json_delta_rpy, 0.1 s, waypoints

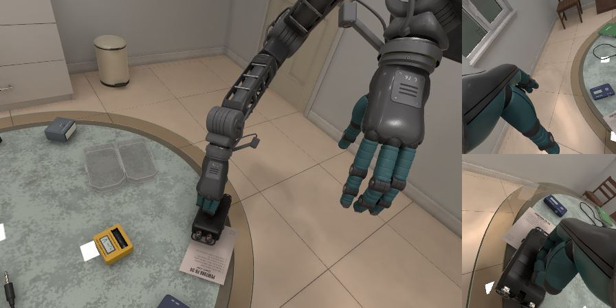R 354 -287 35, -2 0 -100, 88 48 -2, 0, tips 17 38 106, 19 52 108, 7 44 74, -10 40 66. L 384 -59 379, 0 -1 -100, -89 -45 0, 96, tips 15 12 123, 21 -106 124, 4 -106 125, -13 -107 122. Camera 720 -44 620, -64 -39 -67, -63 76 16

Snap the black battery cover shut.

{"right": {"position": {"x": -0.3, "y": 2.0, "z": 2.0}, "rotation": {"roll": 0.0, "pitch": -1.4, "yaw": -0.5}, "grip": 0.12, "thumb": {"thumb_x": 0.0, "thumb_y": -10.0, "thumb_z": 0.0}, "index": {"index_x": -2.0, "index_y": 13.0, "index_z": 0.0}, "middle": {"middle_x": -0.1, "middle_y": 0.2, "middle_z": 0.4}, "ring": {"ring_x": 0.0, "ring_y": 0.0, "ring_z": 0.2}}, "left": {"position": {"x": 0.0, "y": -0.2, "z": 0.0}, "rotation": {"roll": 0.0, "pitch": 0.0, "yaw": -0.2}}}
